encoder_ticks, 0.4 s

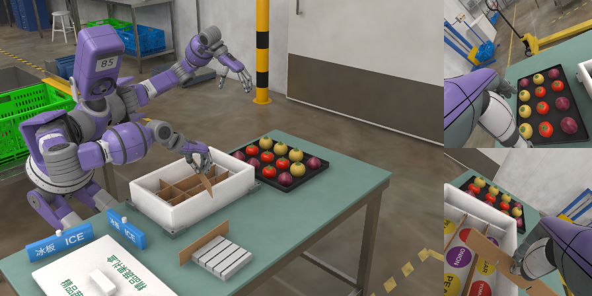R joints 139 42 -95 108 90 -47 15, 546 -18 160, 10 10 -99, 57 81 14, 0, tips 15 41 124, 20 54 126, 3 52 124, -13 51 121. L joints 136 76 -58 101 86 -98 23, 480 392 302, 0 0 -100, -100 0 0, 96, tips 15 12 123, 21 -106 124, 4 -106 125, -13 -107 122. Torso joints 300. Base. Camera 1219 -1127 905, -42 79 -46, 89 45 -4
3632,2525,963,3272,3069,1511,2218,0,15,41,124,20,54,126,3,52,124,-13,51,121,3594,2917,1392,3197,3022,930,2306,96,15,12,123,21,-106,124,4,-106,125,-13,-107,122,300,0,0,2048

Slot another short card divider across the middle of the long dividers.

3601,2491,1010,3298,3179,1503,2051,0,19,75,106,19,32,115,4,45,120,-12,48,120,3593,2917,1391,3198,3022,931,2306,96,15,12,123,21,-106,124,4,-106,125,-13,-107,122,300,0,0,2048
